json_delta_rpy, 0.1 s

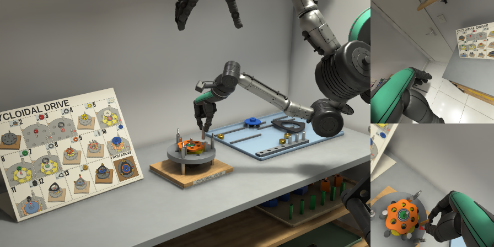R 519 -348 942, 1 -1 -100, 58 -82 1, 1, tips 15 35 124, 16 57 125, 7 45 63, -10 42 56, -22 42 51. L 541 188 1365, 0 1 -100, -100 0 0, 96, tips 15 12 123, 21 -106 124, 4 -106 125, -13 -107 122, -28 -104 102. Base. Camera 624 1385 1572, -2 -94 -34, -100 3 0

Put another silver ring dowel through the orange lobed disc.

{"right": {"position": {"x": 0.3, "y": 0.4, "z": 0.0}, "grip": 0.00}}
